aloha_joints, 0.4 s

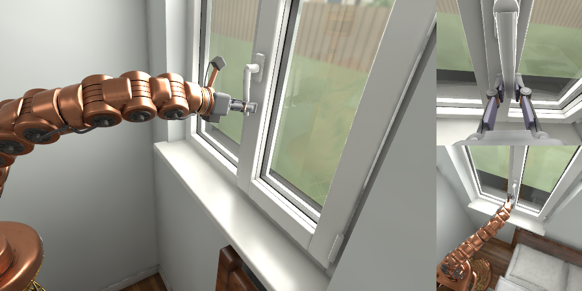R joints 3 9 16 10 14 13 130, 779 -276 1472, 97 -3 -22, 0 -99 14, 16. Torso joints 631. Camera 338 -787 1716, 50 72 -48, 84 -54 7
[0.058, 0.153, 0.279, 0.171, 0.243, 0.234, 2.261, 0.16, 0.631]

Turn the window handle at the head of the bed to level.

[0.062, 0.164, 0.280, 0.153, 0.200, 0.227, 1.976, 0.00, 0.631]
